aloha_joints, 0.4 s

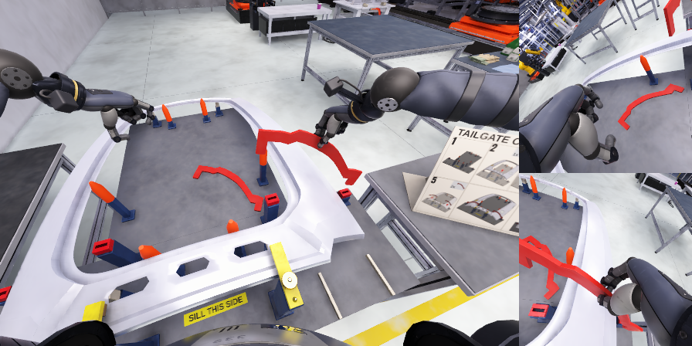R joints 117 53 -116 112 82 -52 68, 542 -172 382, -10 26 -96, 99 2 -10, 3, tips 14 40 124, 23 58 125, 6 58 125, -10 43 56, -22 42 51. L joints 82 75 -68 105 96 -63 -5, 535 321 423, 8 -6 -100, -81 57 -10, 34, tips 15 -13 110, 15 -80 110, 7 -43 74, -10 -40 66, -21 -39 60. Torso joints 752. Base. Head 0 50. Camera 127 1 739, 64 0 -77, 0 -100 0
[1.439, 1.303, -1.181, 1.838, 1.671, -1.094, -0.086, 0.35, 0.015, -0.013, 0.110, 0.015, -0.080, 0.110, 0.007, -0.043, 0.074, -0.010, -0.040, 0.066, -0.021, -0.039, 0.060, 2.045, 0.925, -2.028, 1.961, 1.424, -0.916, 1.188, 0.03, 0.014, 0.040, 0.124, 0.023, 0.058, 0.125, 0.006, 0.058, 0.125, -0.010, 0.043, 0.056, -0.022, 0.042, 0.051, 0.752, 0.000, 0.000, 0.000, 0.001, 0.874]

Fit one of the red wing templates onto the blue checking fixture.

[1.439, 1.303, -1.182, 1.838, 1.669, -1.095, -0.085, 0.35, 0.015, -0.013, 0.110, 0.015, -0.081, 0.110, 0.007, -0.043, 0.074, -0.010, -0.040, 0.066, -0.021, -0.039, 0.059, 1.942, 0.997, -2.092, 1.968, 1.386, -0.761, 0.835, 0.00, 0.017, 0.057, 0.117, 0.022, 0.051, 0.123, 0.005, 0.049, 0.121, -0.010, 0.043, 0.056, -0.021, 0.042, 0.051, 0.753, 0.000, 0.000, 0.000, 0.001, 0.874]
